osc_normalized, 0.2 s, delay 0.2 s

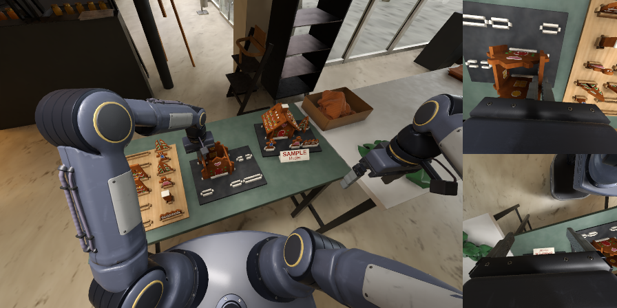R 215 -394 1119, 0 0 -100, 0 100 0, 110. L 479 62 938, -1 0 -100, -21 98 0, 7. Base. Camera 45 -10 1537, 59 -7 -81, -12 -99 0

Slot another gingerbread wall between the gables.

[0.000, 0.000, 0.000, 0.000, 0.000, 0.000, -1.00, 0.001, 0.001, -0.115, 0.000, 0.000, 0.000, 1.00, 0.000, 0.000, 0.000]
